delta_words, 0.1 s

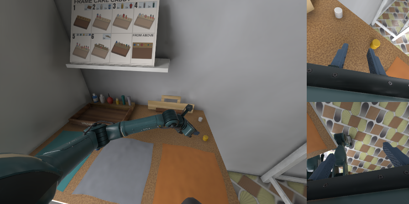R 405 294 17, -1 100 0, 95 1 -31, 110. L 218 428 384, 71 64 29, 37 1 -93, 44. Base. Head 18 33. Camera 475, 0 55 84, 100 0 0

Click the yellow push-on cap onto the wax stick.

R right 0 L right 35 down 5 near 16 cw 4
